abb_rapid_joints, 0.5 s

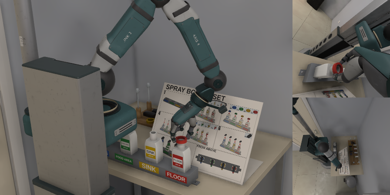R joints 48 31 124 65 160, 241 -205 167, 11 19 -98, -84 53 1, 23, tips 14 21 125, 16 73 125, 6 44 68. Torso joints 743. Base. Camera -944 -948 889, 74 56 -38, 59 -81 -4
MoveAbsJ [48.0,31.2,123.5,64.5,160.3], vmax, fine, tool0;
g_MoveTo 22.8;
Set_thumb [14.1,20.6,124.5];
Set_index [15.8,73.1,125.2];
Set_middle [6.1,43.6,67.6];
Set_torso [743.2];
Set_base [0.0,0.0,0.0];

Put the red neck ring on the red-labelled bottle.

MoveAbsJ [48.0,34.8,123.0,61.4,160.2], vmax, fine, tool0;
g_MoveTo 7.7;
Set_thumb [13.7,25.5,123.3];
Set_index [16.2,68.2,124.5];
Set_middle [6.1,43.6,67.8];
Set_base [0.2,0.0,0.0];
